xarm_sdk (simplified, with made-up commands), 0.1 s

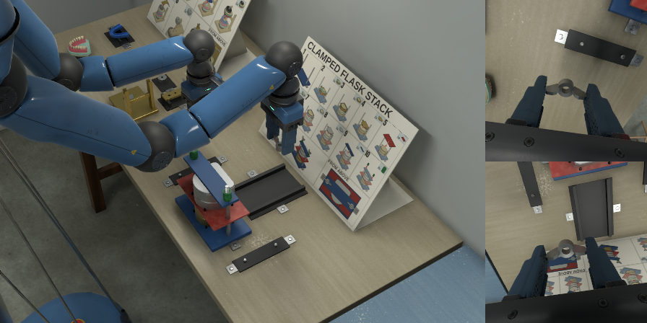R 623 -107 1076, -1 0 -100, -16 99 0, 49. L 537 166 950, 0 0 -100, -96 -26 0, 49. Base. Camera 121 -1134 2174, 26 65 -71, 92 -38 -1
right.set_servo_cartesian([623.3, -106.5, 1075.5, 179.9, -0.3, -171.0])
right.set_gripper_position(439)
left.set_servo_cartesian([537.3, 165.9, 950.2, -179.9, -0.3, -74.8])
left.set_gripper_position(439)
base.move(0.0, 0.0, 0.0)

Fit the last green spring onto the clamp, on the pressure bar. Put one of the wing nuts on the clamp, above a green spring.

right.set_servo_cartesian([623.1, -106.0, 1074.9, 179.9, -0.3, -171.0])
right.set_gripper_position(352)
left.set_servo_cartesian([537.5, 166.2, 950.2, -179.9, -0.3, -74.8])
left.set_gripper_position(353)
base.move(-17.0, -2.7, 0.0)
